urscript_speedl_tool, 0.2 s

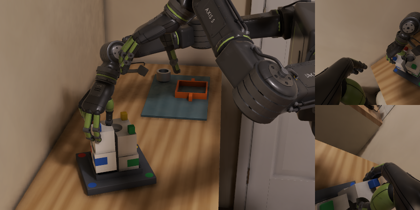R -152 659 1193, 1 100 1, -47 1 -88, 44, tips 16 16 124, 25 73 125, 6 76 125, -11 43 56, -22 42 51. L -13 415 1060, 0 100 0, 99 0 -12, 96, tips 15 12 123, 21 -106 124, 4 -106 125, -13 -107 122, -28 -104 102. Base. Camera 823, 0 43 90, 100 0 0

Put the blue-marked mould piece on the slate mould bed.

speedl(in_tool([0.004, -0.029, 0.021, -0.07, 0.04, -0.08]), a=5) # right
rq_move(177) # right
set_thumb([-0.008, 0.000, -0.005]) # right
set_index([0.000, 0.000, 0.000]) # right
set_middle([0.000, 0.000, 0.000]) # right
set_ring([0.000, 0.000, 0.000]) # right
set_little([0.000, 0.000, 0.000]) # right
speedl(in_tool([0.000, 0.000, 0.000, 0.00, 0.00, 0.00]), a=5) # left
rq_move(0) # left
set_thumb([0.000, 0.000, 0.000]) # left
set_index([0.000, 0.000, 0.000]) # left
set_middle([0.000, 0.000, 0.000]) # left
set_ring([0.000, 0.000, 0.000]) # left
set_little([0.000, 0.000, 0.000]) # left
set_base([0.000, 0.000, 0.00])
